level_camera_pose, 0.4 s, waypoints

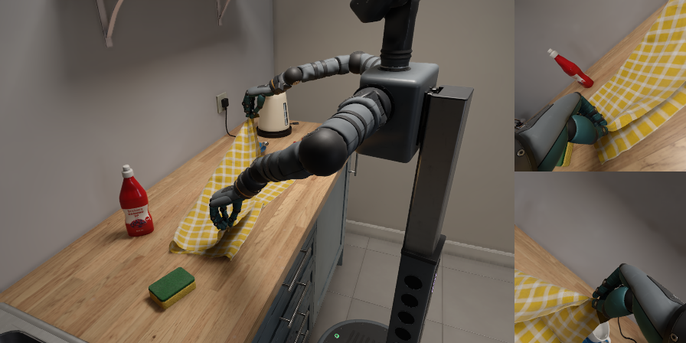R -49 418 1311, -34 93 11, -89 -36 27, 0, tips 15 36 125, 21 50 126, 4 51 125, -12 47 122, -28 49 109. L -106 562 809, -8 100 3, 91 8 -41, 0, tips 14 -39 125, 19 -52 126, 4 -50 126, -12 -47 122, -28 -49 109. Camera 639, -2 45 89, 100 4 0
R488605578466593511411464527000t500500500i500500500m500500500r500500500l500500500 L473640452492600503591508459000t500500500i500500500m500500500r500500500l500500500

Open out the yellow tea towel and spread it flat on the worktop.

R486589576453587513416451524000t503522492i500490496m500496498 L460611442471595512587532462000t503475489i500515494m501507497
